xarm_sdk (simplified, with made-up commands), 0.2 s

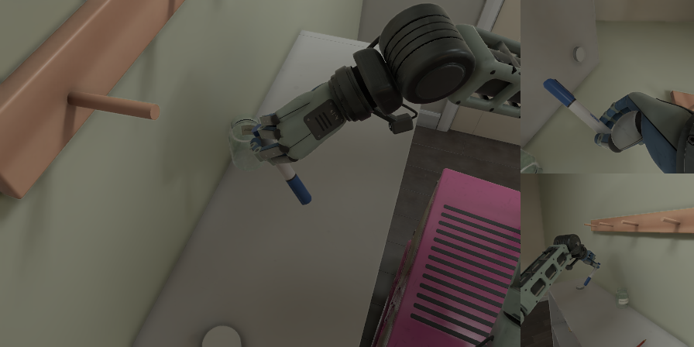R 223 -524 200, -12 -79 -60, 99 -13 -2, 12, tips 13 26 105, 20 51 105, 5 51 105, -8 34 48, -18 34 44. Camera 560 -339 648, -51 -30 -80, -44 89 -5
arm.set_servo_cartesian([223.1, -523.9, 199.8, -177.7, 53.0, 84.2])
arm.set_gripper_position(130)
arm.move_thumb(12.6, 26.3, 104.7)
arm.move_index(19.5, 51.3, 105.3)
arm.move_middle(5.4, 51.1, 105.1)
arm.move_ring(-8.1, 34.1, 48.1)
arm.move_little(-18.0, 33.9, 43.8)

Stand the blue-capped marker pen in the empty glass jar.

arm.set_servo_cartesian([203.9, -542.8, 218.1, -174.2, 62.3, 88.9])
arm.set_gripper_position(6)
arm.move_thumb(13.6, 38.9, 100.8)
arm.move_index(18.8, 46.1, 103.6)
arm.move_middle(5.1, 45.9, 103.0)
arm.move_ring(-8.2, 34.2, 47.9)
arm.move_little(-17.8, 33.9, 43.8)
